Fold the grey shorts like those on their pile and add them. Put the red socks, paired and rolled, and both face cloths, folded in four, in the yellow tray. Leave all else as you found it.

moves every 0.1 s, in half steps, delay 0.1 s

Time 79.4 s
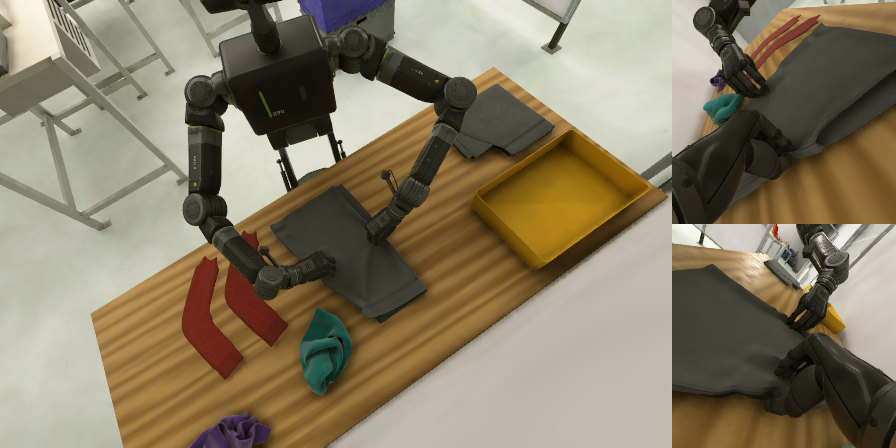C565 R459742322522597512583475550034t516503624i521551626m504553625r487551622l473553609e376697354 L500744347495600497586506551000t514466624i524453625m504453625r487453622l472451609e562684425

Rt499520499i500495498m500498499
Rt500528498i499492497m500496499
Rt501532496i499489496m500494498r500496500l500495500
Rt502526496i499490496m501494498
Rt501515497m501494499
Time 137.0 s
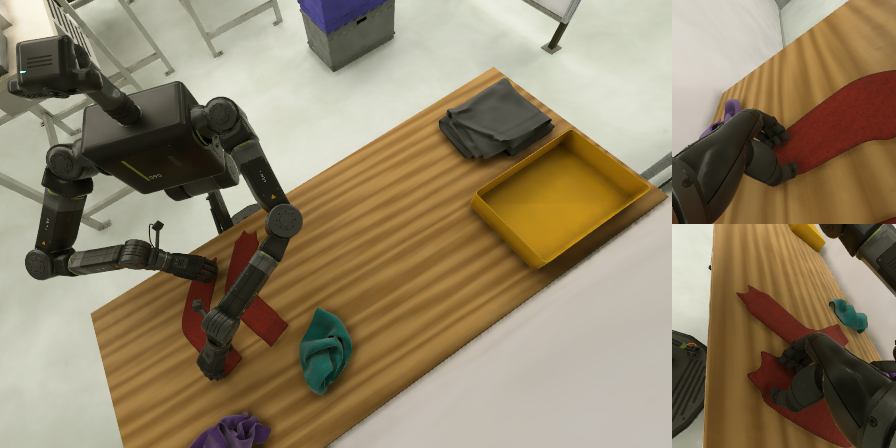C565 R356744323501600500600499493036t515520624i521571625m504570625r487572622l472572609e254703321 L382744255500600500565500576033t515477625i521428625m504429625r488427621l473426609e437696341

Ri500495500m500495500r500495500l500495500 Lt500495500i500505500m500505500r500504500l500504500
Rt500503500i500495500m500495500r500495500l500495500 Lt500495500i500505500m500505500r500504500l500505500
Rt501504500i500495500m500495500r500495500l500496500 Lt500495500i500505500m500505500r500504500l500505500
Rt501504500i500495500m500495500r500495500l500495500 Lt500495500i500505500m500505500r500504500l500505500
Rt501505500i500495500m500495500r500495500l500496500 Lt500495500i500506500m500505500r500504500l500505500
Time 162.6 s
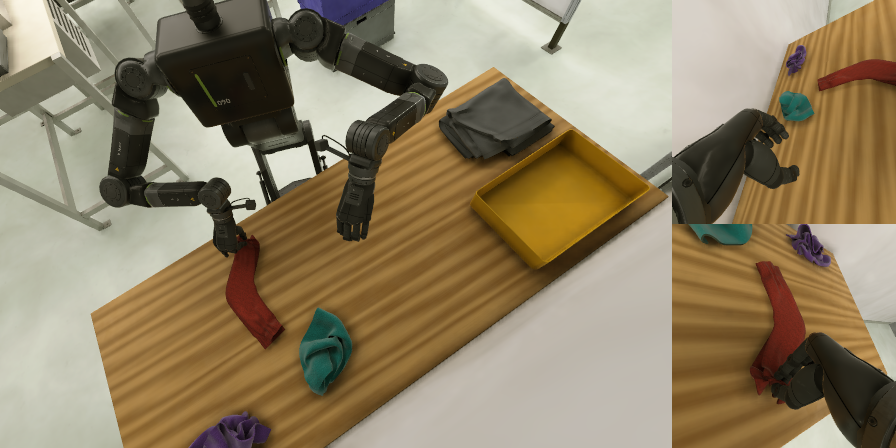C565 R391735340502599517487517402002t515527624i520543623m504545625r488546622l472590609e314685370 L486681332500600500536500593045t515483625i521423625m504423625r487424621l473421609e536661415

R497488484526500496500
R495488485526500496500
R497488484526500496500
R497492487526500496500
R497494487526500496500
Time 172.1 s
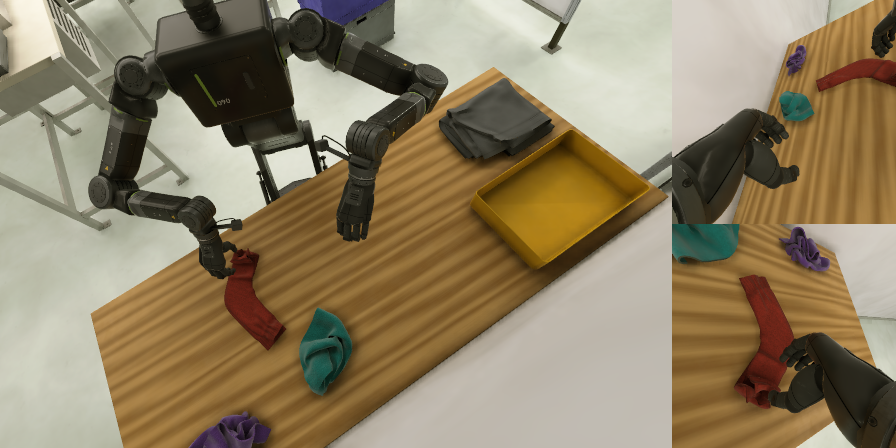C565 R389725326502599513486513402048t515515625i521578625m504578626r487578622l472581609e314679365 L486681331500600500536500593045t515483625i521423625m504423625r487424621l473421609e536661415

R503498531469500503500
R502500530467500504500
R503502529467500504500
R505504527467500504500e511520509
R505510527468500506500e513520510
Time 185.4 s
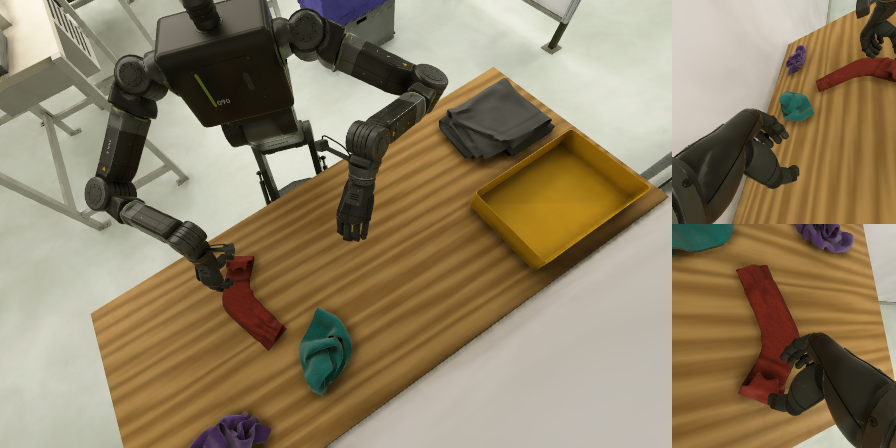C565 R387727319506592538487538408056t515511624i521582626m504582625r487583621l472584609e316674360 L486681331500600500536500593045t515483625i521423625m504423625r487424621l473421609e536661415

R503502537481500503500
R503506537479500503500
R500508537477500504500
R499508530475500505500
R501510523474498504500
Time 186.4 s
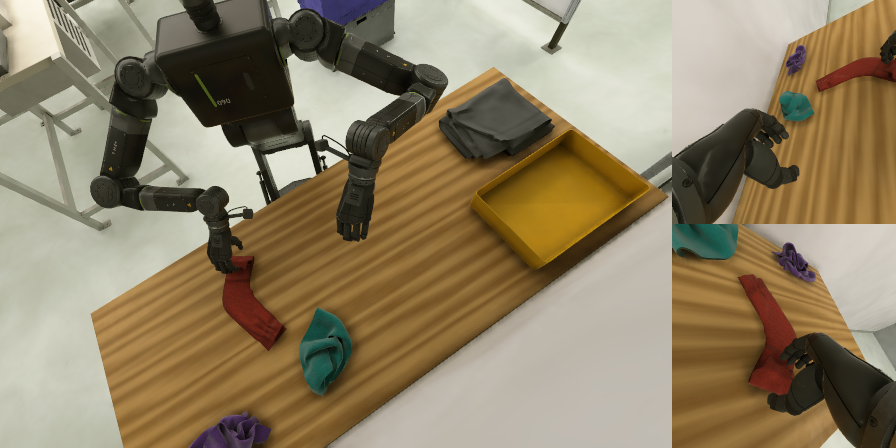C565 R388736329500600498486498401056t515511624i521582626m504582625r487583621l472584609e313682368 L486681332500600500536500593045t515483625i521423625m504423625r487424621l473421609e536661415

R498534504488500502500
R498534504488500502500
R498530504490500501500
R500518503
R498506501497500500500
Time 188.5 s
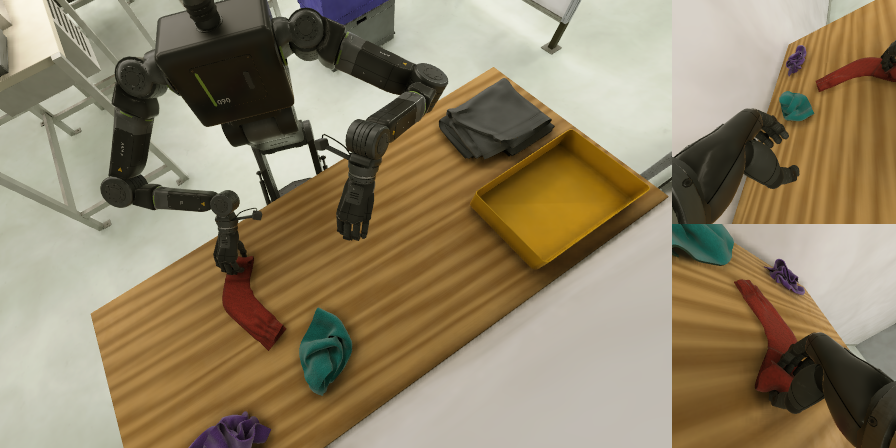C565 R388743325498598478487478403030t515517624i521561626m504563626r487564622l472568609e315686371 L486681332500600500536500593045t515483625i521423625m504423625r487424621l473421609e536661415

R494510492490500503500t501507500i500494500m500494500r500495500l500494500
R495510491t500506500i500493500m500494500r500495500l500494500
R495510491496502501500t500506500i500493499m500494499r500495500l501494500
R494510490t500506500i500493498m500494499r500495500l501494500
R494512490t500506500i500494498m500495499r500495500l500494500
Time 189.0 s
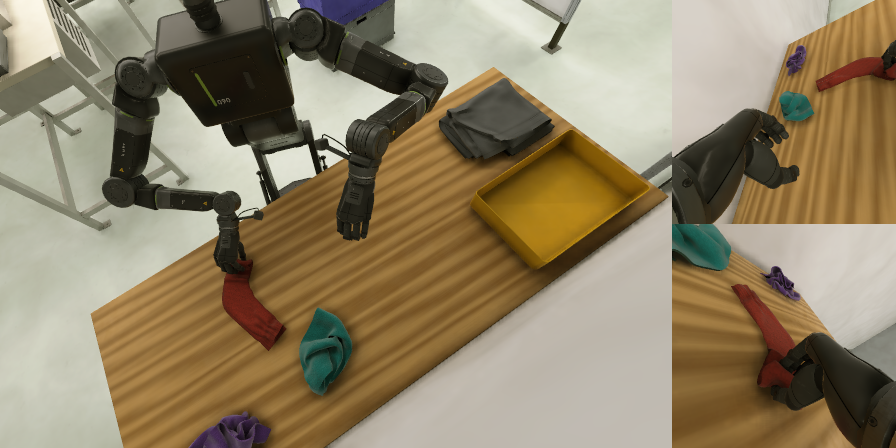C565 R388743324497596473487473405013t515525624i521551626m504555625r487557622l472559610e315687371 L486681332500600500536500593045t515483625i521423625m504423625r487424621l473421609e536661415

Rt500505500i500496499m500495500r500495500l500494500
Rt500506500m500496500r500494500l500494500
R493510495t500507500m500495500r500494500l500495500
Rt500504500i499499500m500499500
Rt501509498i499496498m500497498
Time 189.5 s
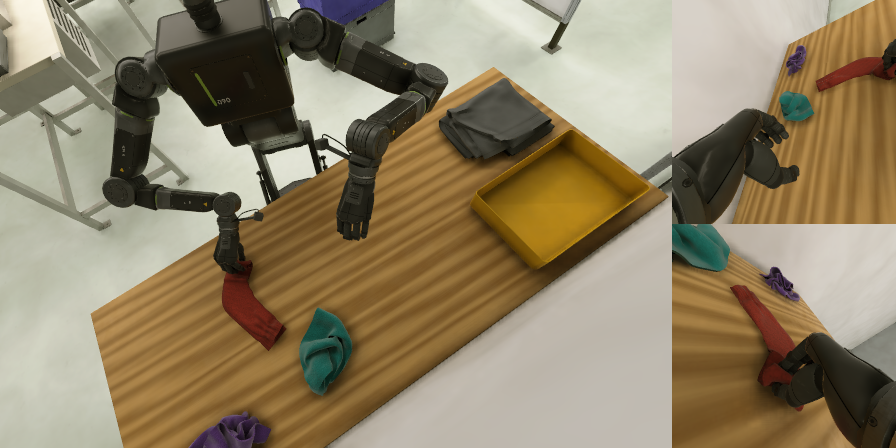C565 R388743323497596473487473405006t515529625i521550626m504550626r487548622l472549610e315687371 L486681332500600500536500593045t515483625i521423625m504423625r487424621l473421609e536661415

Rt501514497i499492497m500496498
Rt501516496i499491497m500495498
hold
Rm501495498
Ri499491497
Rt501516496m501495498
R495508497501500502500
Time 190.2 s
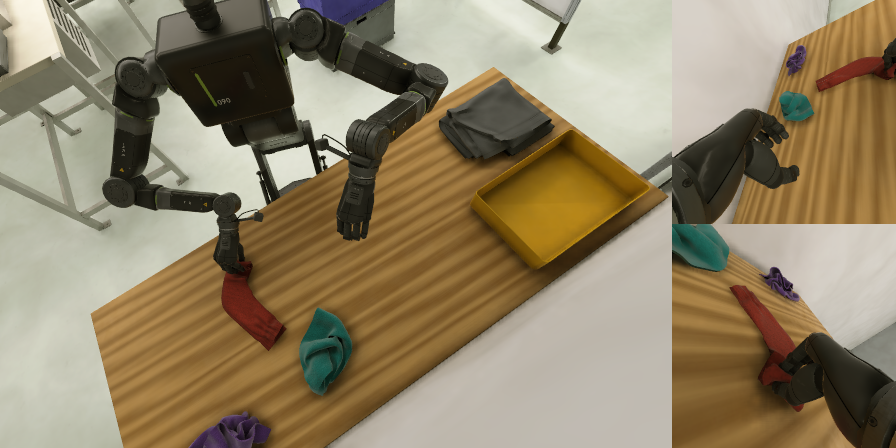C565 R388743323497596473487472405005t515530625i522549625m504549626r487548622l472549610e315687371 L486681332500600500536500593045t515483625i521423625m504423625r487424621l473421609e536661415

R493502495513500500500
R492492491524500498500
R494484490530500498500m501494498
R498480491531498497500
R499480493530498495500m500494497
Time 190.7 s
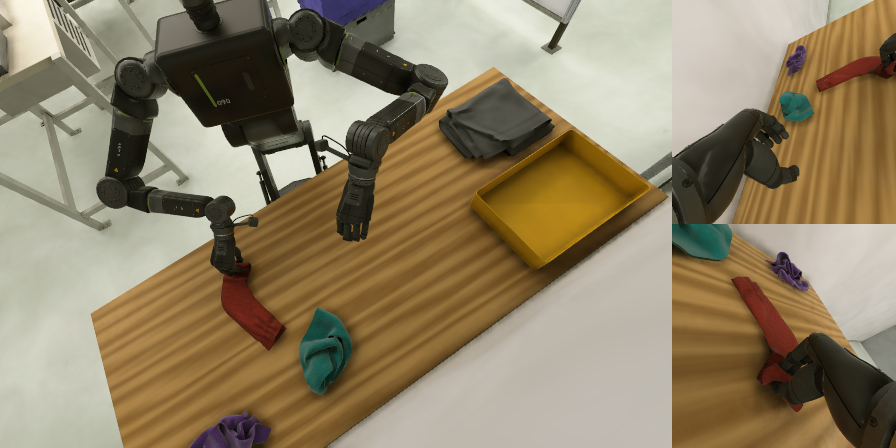C565 R387741322499600493487493401004t515530625i522549625m505549627r487547622l472549610e314682368 L486681331500600500536500593045t515483625i521423625m504423625r487424621l473421609e536661415

R498482491529498497500e497474479
R498486491529498497500t501517495e500474479
R498488491530500495500
R497490490530500495500
R498492488530498498500
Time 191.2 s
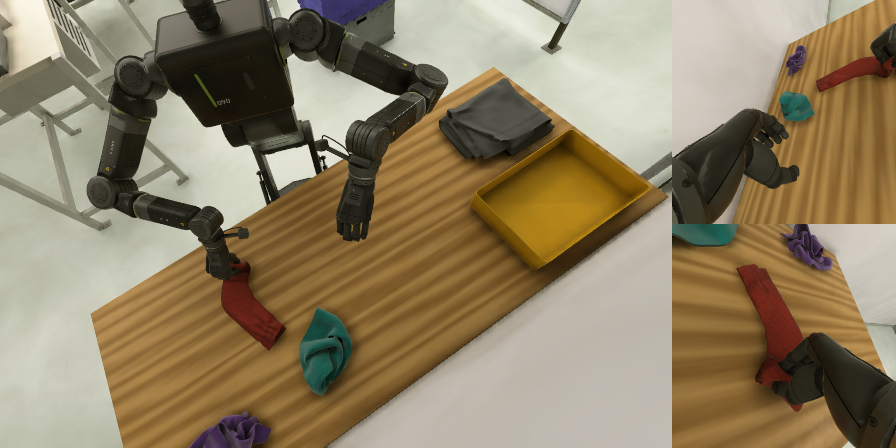C565 R387738320502598521488521403004t515529625i522549625m503548626r487547622l472549610e314677363 L486681331500600500536500593045t515483625i521423625m504423625r487424621l473421609e536661415

R498492488530498498500
R497494487530498495500
R498494486529498497500
R498496486529498497500
R498496486529498497500
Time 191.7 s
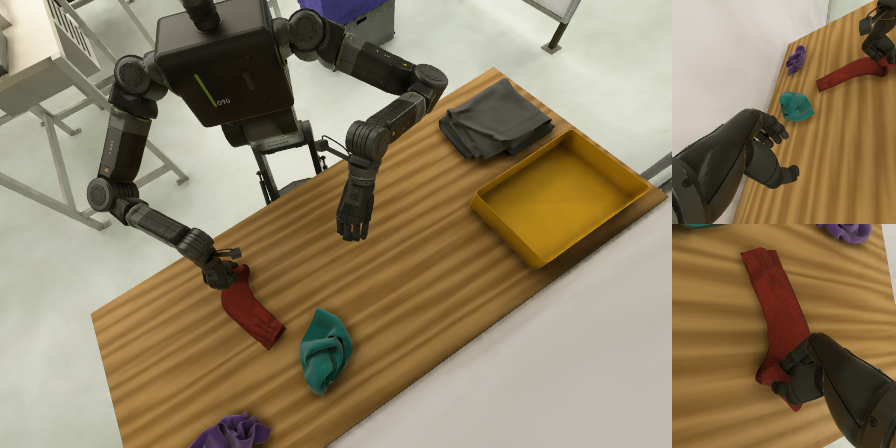C565 R386737317504588548491548413004t515529625i522549625m503548626r487547622l472549610e319674358 L486681331500600500536500593045t515483625i521423625m504423625r487424621l473421609e536661415

R497498484529498497500
R497498484530498498500
R497502484530498498500
R499502483530496498500
R499504483528496499500
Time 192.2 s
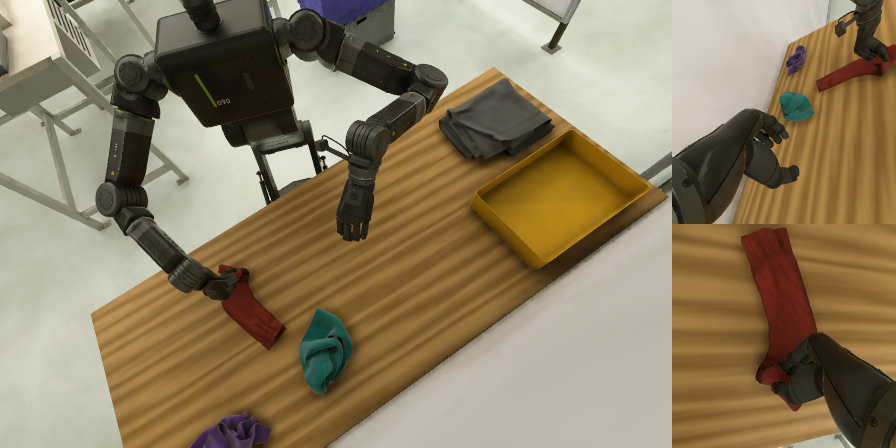C565 R386737313505571571495571430004t515529625i522549625m503548626r487547622l472549610e330673353 L486681331500600500536500593045t515483625i521423625m504423625r487424621l473421609e536661415

R499508483527496498500
R497510481527496498500
R497508484523496499500
R500506487518498500500
R500508487516498500500
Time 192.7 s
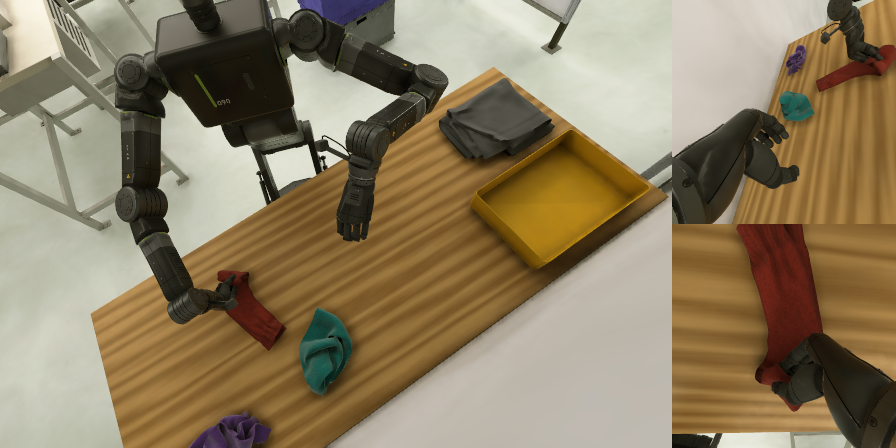C565 R386738309504552585498585448004t515529625i522549625m503548626r487547622l472549610e350670348 L486681331500600500536500593045t515483625i521423625m504423625r487424621l473421609e536661415

R498504494513498500500
hold
hold
R494500502
hold
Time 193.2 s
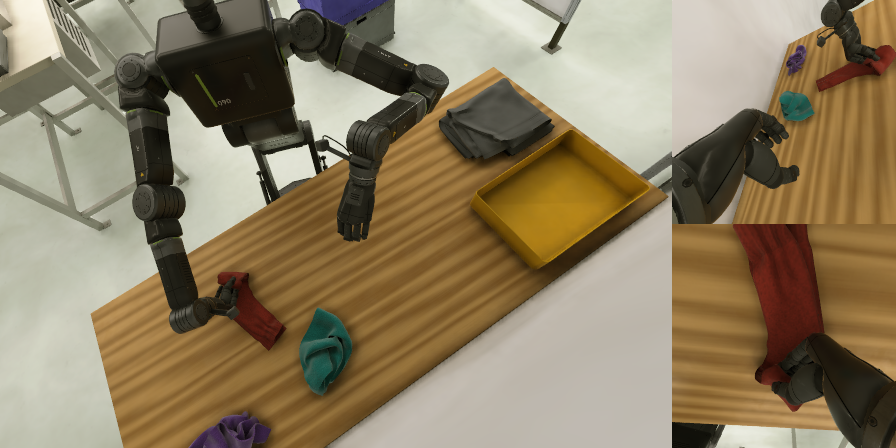C565 R386739308503547588499588453004t515530625i522549625m503548626r487547622l472549610e361667346 L486681332500600500536500593045t515483625i521423625m504423625r487424621l473421609e536661415

hold
hold
R499498498493498501500
R499500496484496500500
R496500495482496500500
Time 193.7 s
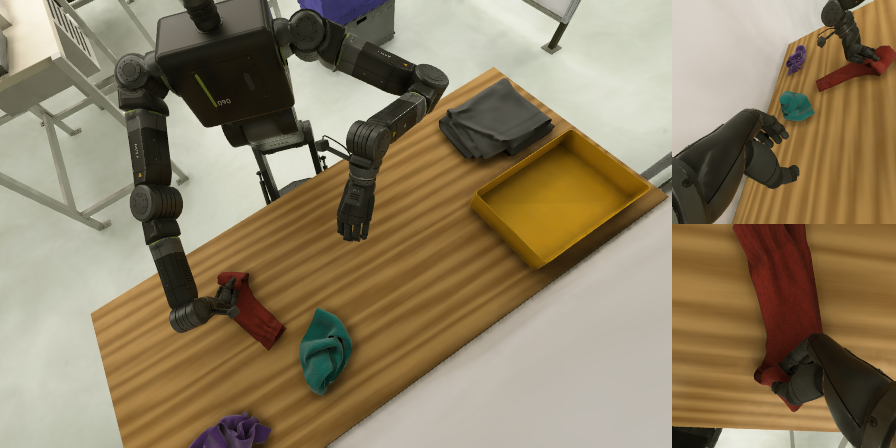C565 R386739307501552586499586448004t515530625i522549625m503548626r487547622l472549610e355669347 L486681331500600500536500593045t515483625i521423625m504423625r487424621l473421609e536661415

R498500494480498498500
R499500493483498499500
R499500493483498499500
R498502494482498500500
R498502494482496500500e469498503
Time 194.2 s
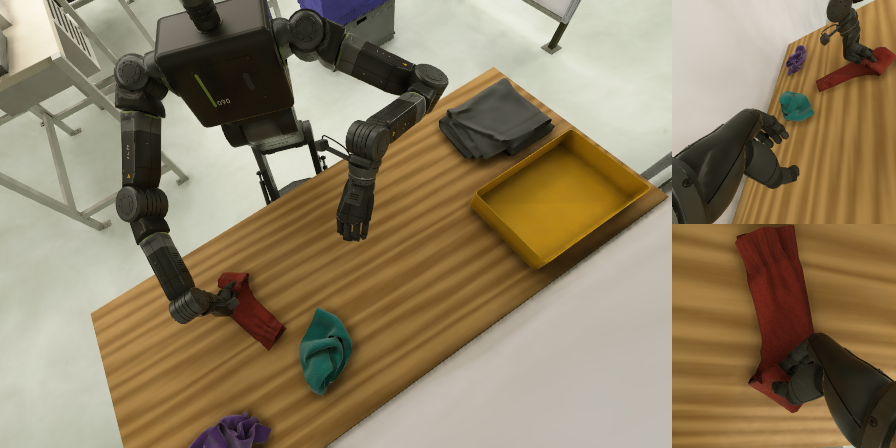C565 R386741305499566575501575434004t515530625i522549625m503548626r487547622l472549610e344672349 L486681331500600500536500593045t515483625i521423625m504423625r487424621l473421609e536661415

hold
hold
hold
hold
hold
R498498501489500499500t501514496i498495498m501499499r500503500l500502500
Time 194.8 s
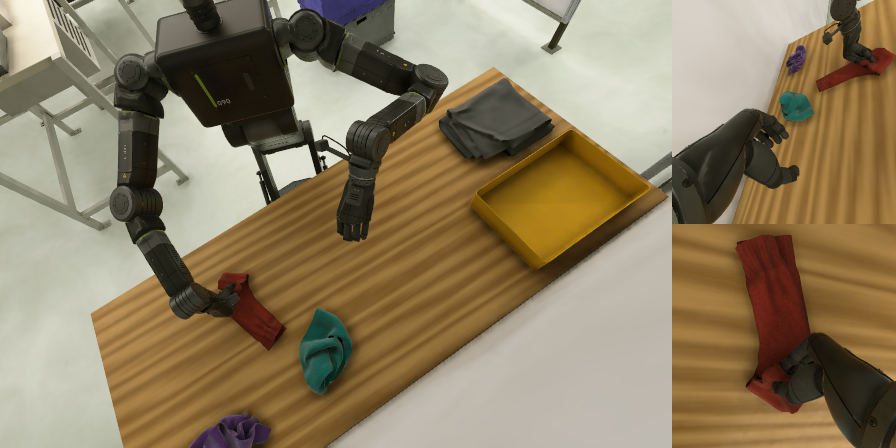C565 R386741304498569572501572431004t515530625i522549625m503548626r487547622l472549610e342671349 L486681331500600500536500593045t515483625i521423625m504423625r487424621l473421609e536661415

R498496501480500498500t500504498i499508501m500511500r500511501l497511501
R497496500479500500500t500492499i500520501m500526502r499521501l498522501
R499496498479500500500t500486500i500522501m501524500r500522500l500522500
R499498498477500498500t500485500i499517499m501516499r501514499l502515499
R497498497477500498500t500492500i499511499m501512498r501508499l501508499
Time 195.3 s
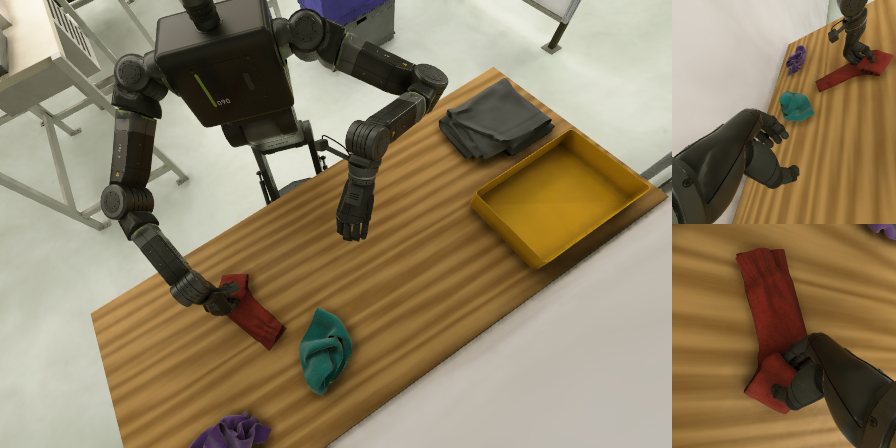C565 R386741303499582557502557418036t515519624i521570626m504571625r487570622l471573610e332672351 L486681332500600500536500593045t515483625i521423625m504423625r487424621l473421609e536661415

R497500497479500500500t500498500i500509499m500510499r500506499l502506499
R499500496479500500500i500508499l501504499
R497500497479502500500m500506500r500503500
R497498497479502500500m500504501l500501500
R497498497477500498500i500503501m500502501
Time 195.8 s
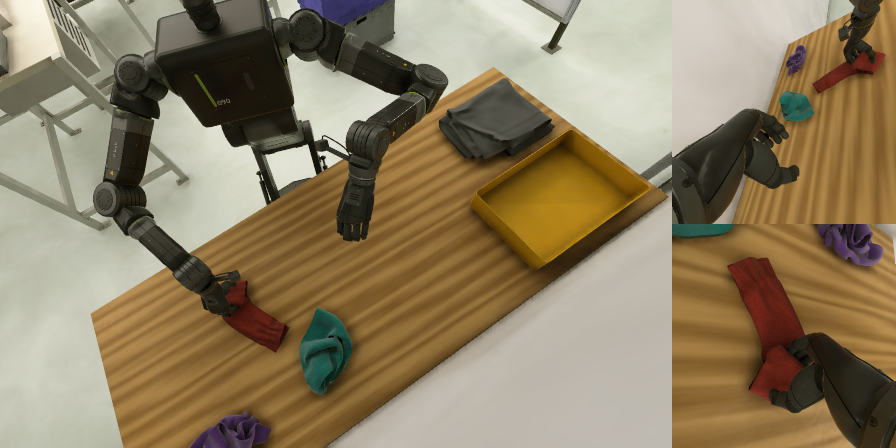C565 R386741300499593537502537407048t515517624i521579624m504581625r487577622l472579609e325673354 L486681331500600500536500593045t515483625i521423625m504423625r487424621l473421609e536661415

R497498497477500498500m500500501
R497496497479500500500i500498501m500498501
R499494496479500500500i500497500m500497500
R499494496479500500500i500497500m500497500
R499494498480500498500m500497500
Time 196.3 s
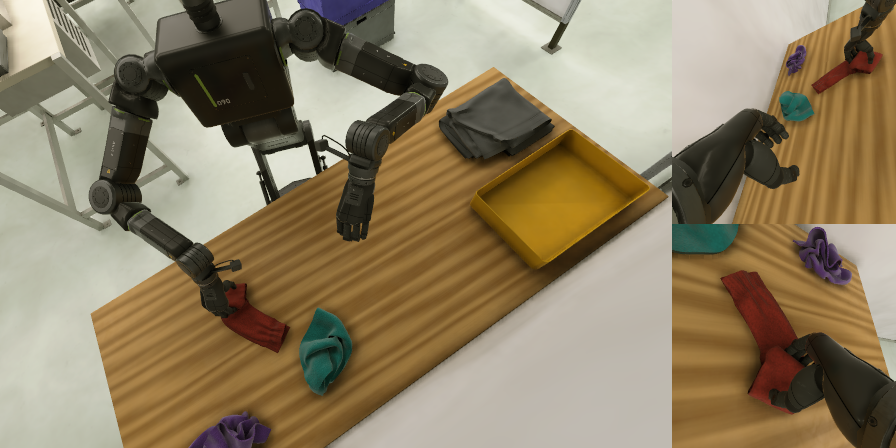C565 R386740298499598518502518402045t515517624i521577625m504578625r488577622l472579609e320674358 L486681331500600500536500593045t515483625i521423625m504423625r487424621l473421609e536661415

R500496500486500499500t500504500i500499500m500499500r500496500l500496500
R498498501t500508499i500497500m500499500l500495500
R498498501500500500500t500506499r500496500
Rm500499500r500497500l500497500
R498498501i500499500m500498500r500497500l500498500
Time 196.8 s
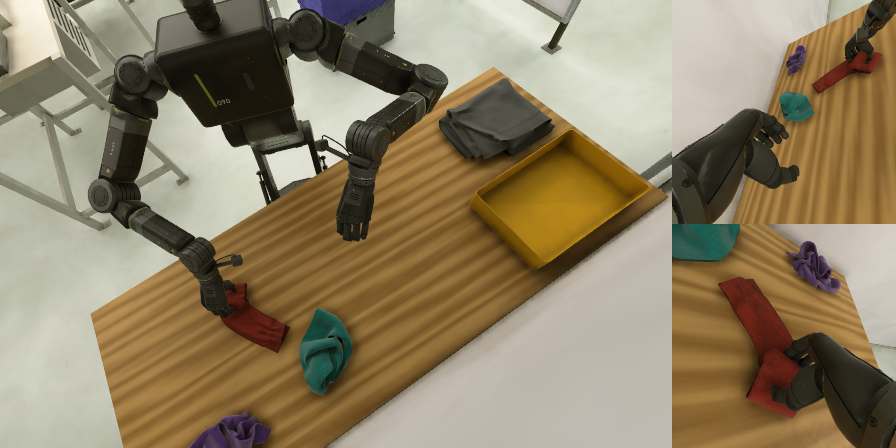C565 R386740298500599514502514401036t515524623i521574625m504575625r488571622l472573609e319675359 L486681331500600500536500593045t515483625i521423625m504423625r487424621l473421609e536661415

Rt500499501l500498500
hold
Rr500499500l500498500
Ri500499500m500499500r500498500
R500498503506502500500t500498500i500501500m500501500r500501500l500501501
R500496503516502500500t500491500i500507500m500507500r500509501l501508501
R501494502521502500500t500485500i500513500m500512500r500513501l501514501
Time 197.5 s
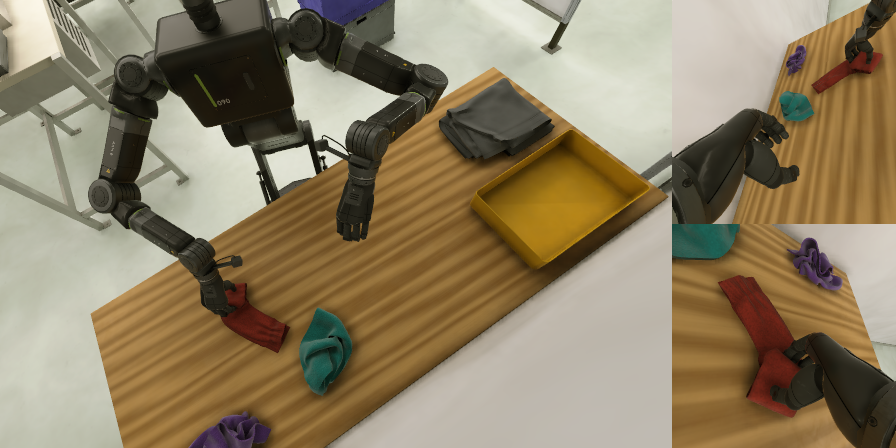C565 R386740299500598521501521402045t515518625i521578625m504579625r488574622l472576610e320674358 L486681332500600500536500593045t515483625i521423625m504423625r487424621l473421609e536661415

R500492500521502500500t500485500i500513500m500512500r500517500l501514499e517486483
R500494503521500500500e517486483
R498492501521500500500r500507499l500505498
R498492501521500500500
R500492500521500500500
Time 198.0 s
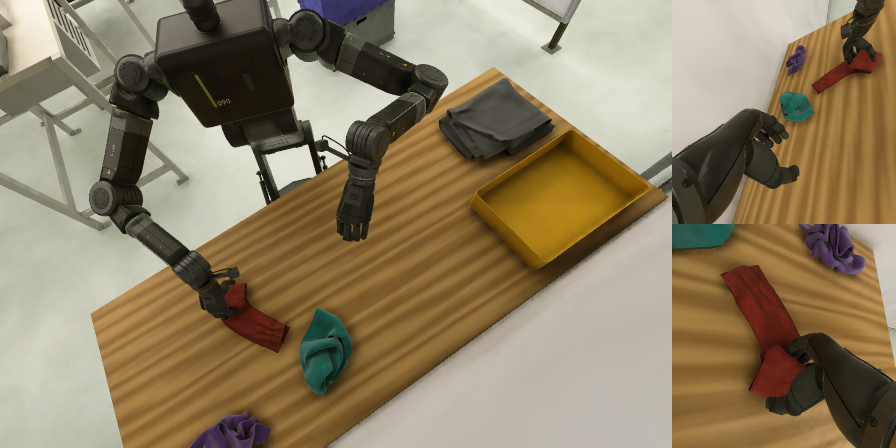C565 R386738299500591541500541409068t515505625i521588625m504588625r487589622l473586610e325671354 L486681331500600500536500593045t515483625i521423625m504423625r487424621l473421609e536661415

R498494501523500499500
R500494500523500499500
R497494503516500500500
R499496508
R496498514501502502500
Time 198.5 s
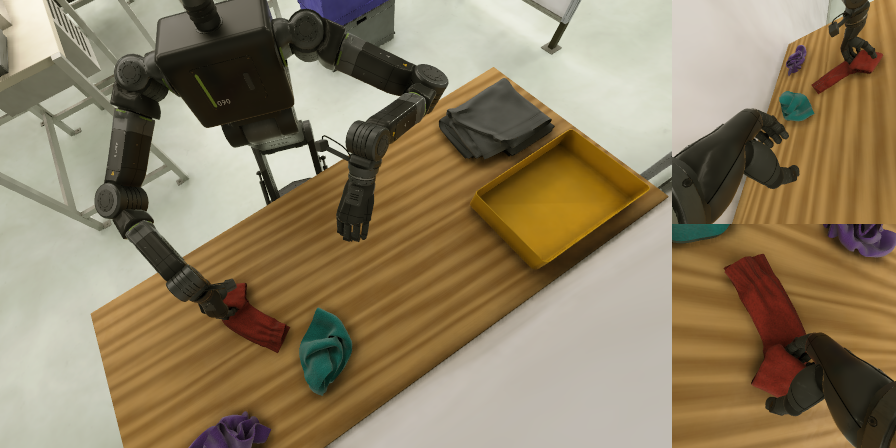C565 R386737300500585553500553415068t515505624i521588625m504588625r487589622l473587610e330670351 L486681331500600500536500593045t515483625i521423625m504423625r487424621l473421609e536661415

R497498515
R497498515
R499498514
R499498514500502500500
R499498514
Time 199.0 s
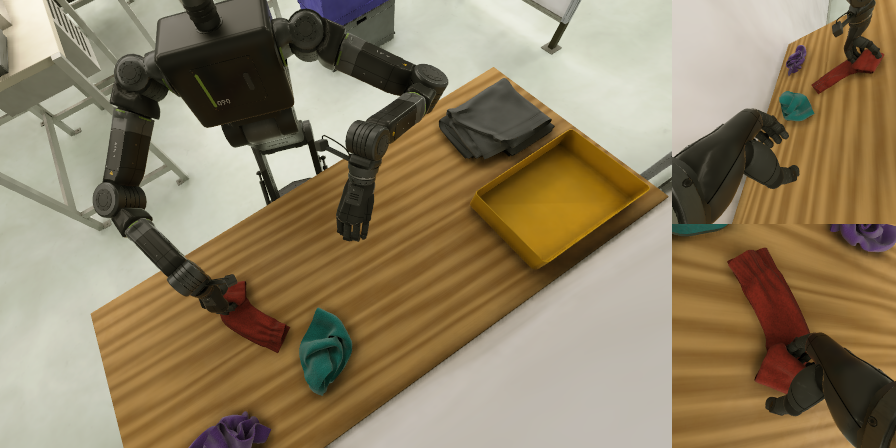C565 R386737304501585553499553415068t515505624i521588625m504588625r487589622l473587610e328671352 L486681331500600500536500593045t515483625i521423625m504423625r487424621l473421609e536661415

R499498514
R497498515500502500500
R497498515
R499498514
R499498514500502500500
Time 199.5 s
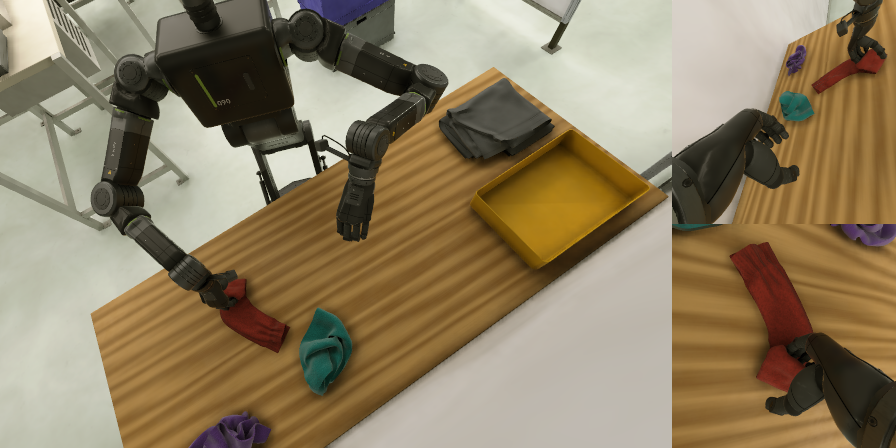C565 R386737307501585553498553415068t515505624i521588625m504588625r487589622l473587610e326672354 L486681332500600500536500593045t515483625i521423625m504423625r487424621l473421609e536661415

R499498514
R499498514
R498498513
R499498514499502498500
R499498514
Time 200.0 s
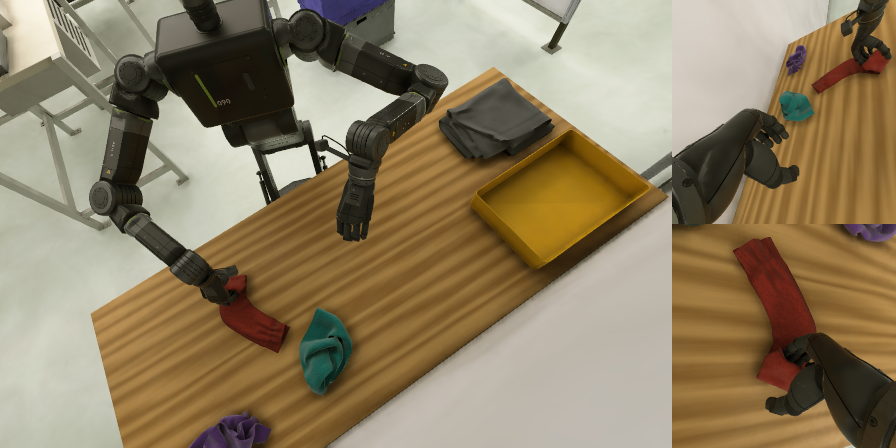C565 R386737311502585553497553415068t515505624i521588625m504588625r487589622l473587610e323672355 L486681331500600500536500593045t515483625i521423625m504423625r487424621l473421609e536661415

R499498514500502500500
R499498514
R499500511
hold
R497498503
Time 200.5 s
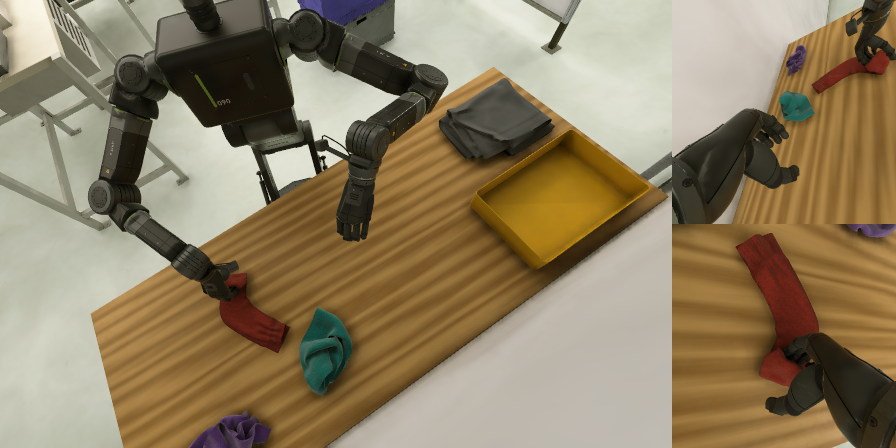C565 R386738313502585553496553415068t515505624i521588625m504588625r487589622l473587610e322673356 L486681332500600500536500593045t515483625i521423625m504423625r487424621l473421609e536661415

hold
hold
hold
R501486489497500500500
R503470479492498499500
R503456485484494500500e488478495
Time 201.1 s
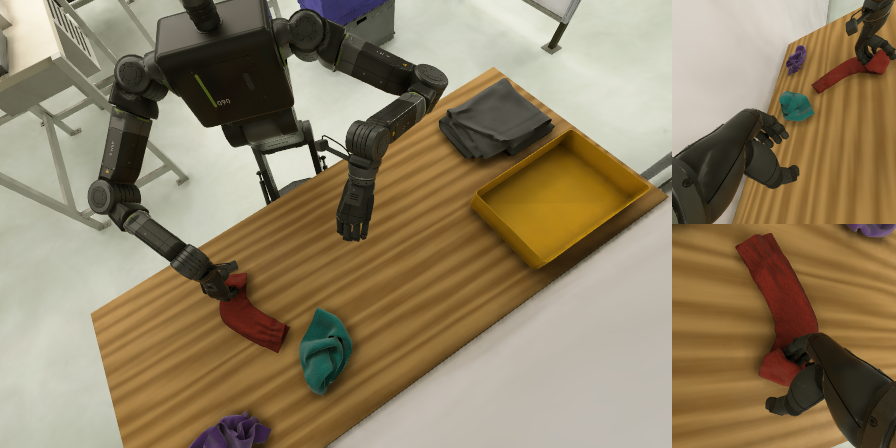C565 R386735311502586550497550414068t515505624i521588625m504588625r487589622l473587610e322672355 L486681331500600500536500593045t515483625i521423625m504423625r487424621l473421609e536661415

R500450500479492500500e474476501
R499452508474492501500
R498464510472494501500
R496478511470494499500
R497492515471494496500
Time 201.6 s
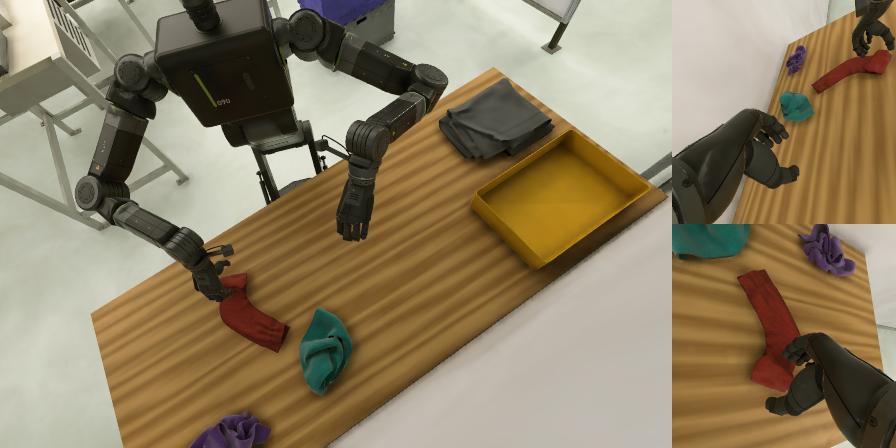C565 R386725311499595530502530405068t515505624i521588625m504588625r487589622l473587610e314668357 L486681332500600500536500593045t515483625i521423625m504423625r487424621l473421609e536661415

R496500520471496496500
R494500521469498498500
R494500524470496499500
R494502526472496498500
R491504529471496496500
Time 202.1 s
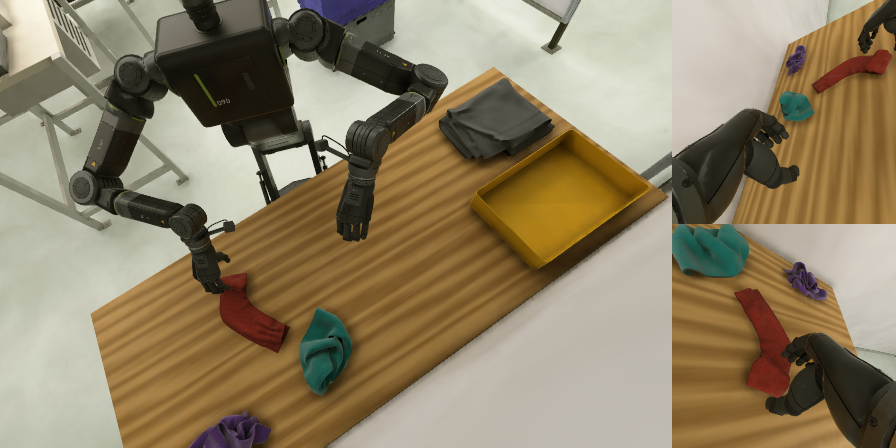C565 R385725315500600503506503400068t515505624i521588625m504588625r487589622l473587610e307670364 L486681332500600500536500593045t515483625i521423625m504423625r487424621l473421609e536661415

R489504533469496498500
R487506537469496498500e475512532
R487510537469498498500e478514532
R487512540471498496500
R487514543469496498500
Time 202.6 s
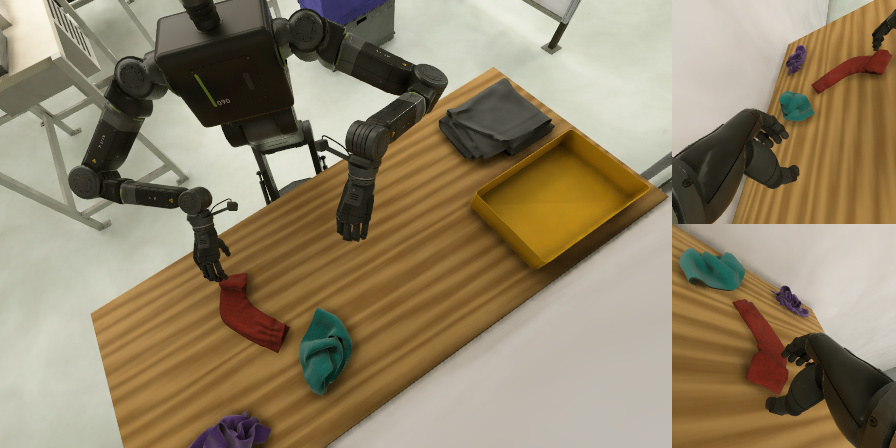C565 R382728324504596471509471405068t515505624i521588625m504588625r487589622l473587610e300675374 L486681332500600500536500593045t515483625i521423625m504423625r487424621l473421609e536661415

R487516543469496498500
R485518541472496498500
R491512529483498499500
hold
hold
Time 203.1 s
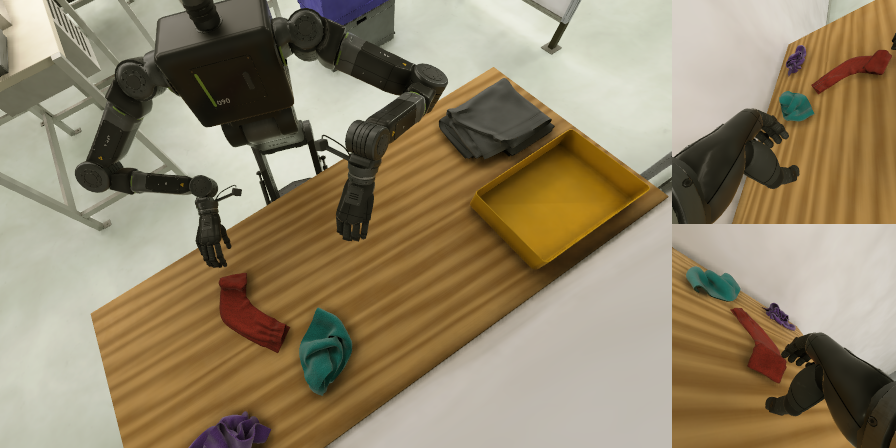C565 R379731332506588454511453412068t515505624i521588625m504588625r487589622l473587610e297679382 L486681332500600500536500593045t515483625i521423625m504423625r487424621l473421609e536661415

R499498498500500500500
R500498500
hold
Rt516506501i501510499m500504501r500501500
Rt544532494i502527493m500518500r499510500l498507498
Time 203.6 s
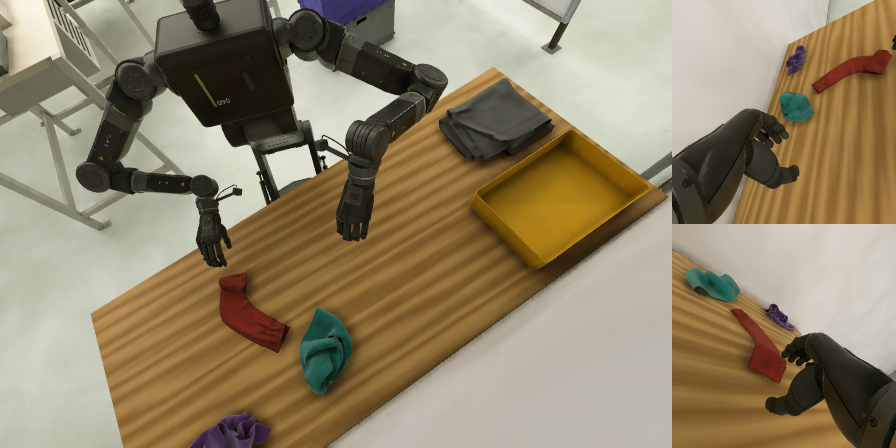C565 R379731331506588454511453412069t524508625i521594625m504591626r487590622l473587610e297679382 L486681332500600500536500593045t515483625i521423625m504423625r487424621l473421609e536661415

Rt555557478i504543482m500538496r498529495l494516494
Rt537574460i505543474m500553481r496545483l490528484
Rt499570456i504526480m500545477r496539481l489529479
Rt485544470i502511489r498522486l493519484
Rt484521486i501504495m500509491r499510491l497507492
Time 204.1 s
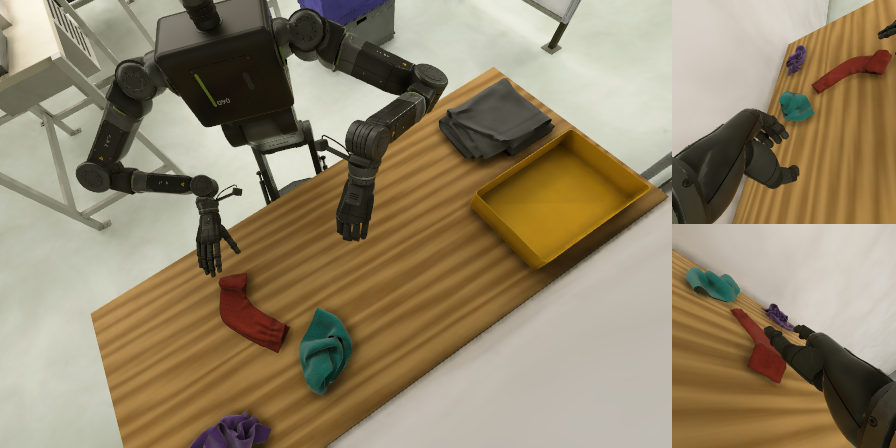C565 R379731331506588454511453412035t565596579i526641599m504651605r483639604l461620590e297679382 L486681332500600500536500593045t515483625i521423625m504423625r487424621l473421609e536661415

Rt491507495r499506494l499502497
R500502500t495504498
R503516497498502501500t497502500l499502497
R509530495497504500500
R510536494497506500500e525524495
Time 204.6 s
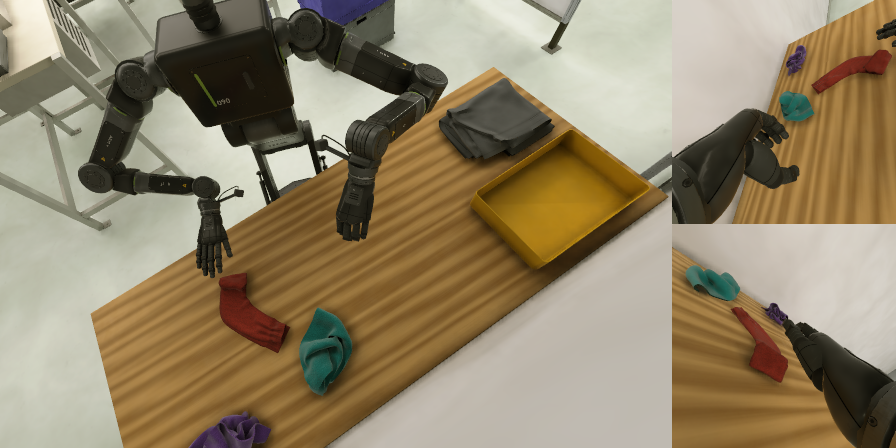C565 R381735330505588452509452413030t556604575i527643597m504653602r482645598l460622585e299681382 L486681332500600500536500593045t515483625i521423625m504423625r487424621l473421609e536661415

R510538494497506500500e526522494
R508536494497506500500
R506538495500506500500
R506538495500506500500
R506538495497506500500
